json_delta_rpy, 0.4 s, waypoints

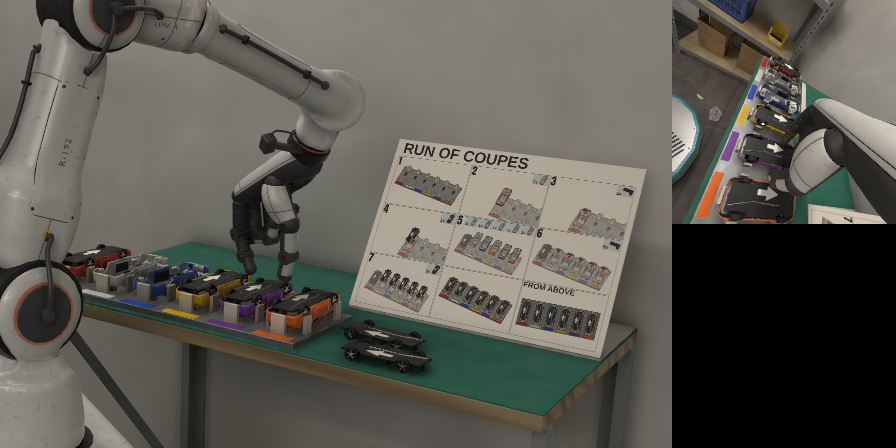R 496 207 75, 4 -9 -100, -24 97 -9, 35, tips 21 27 177, 21 106 178, 9 62 105, -14 57 94, -30 55 84. Base. Camera -260 -1224 497, 51 83 -21, 86 -51 5

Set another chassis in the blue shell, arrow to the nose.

{"arm": {"position": {"x": 41.4, "y": -65.3, "z": -1.0}, "rotation": {"roll": 3.6, "pitch": -0.7, "yaw": -34.5}, "thumb": {"thumb_x": 0.2, "thumb_y": -0.3, "thumb_z": 0.0}, "index": {"index_x": -0.1, "index_y": 0.1, "index_z": 0.0}, "middle": {"middle_x": -0.1, "middle_y": -0.3, "middle_z": -0.4}, "ring": {"ring_x": -0.1, "ring_y": 0.0, "ring_z": -0.4}, "little": {"little_x": -0.1, "little_y": 0.5, "little_z": -0.6}}}
